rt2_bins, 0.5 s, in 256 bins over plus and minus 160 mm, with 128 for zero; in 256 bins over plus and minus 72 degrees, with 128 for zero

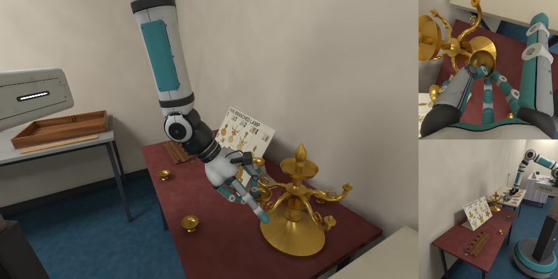R 527 275 202, 62 2 -78, -78 1 -62, 4, tips 0 -8 146, 100 -32 140, 7 8 148, -7 8 148, -89 -29 145. Base. Camera 501 -153 544, -15 91 -40, 99 14 -7

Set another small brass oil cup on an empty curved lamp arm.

0 128 128 128 128 128 128 233 128 123 128 128 128 128 131 132 128 125 132 128 126 127 127 128 128 128
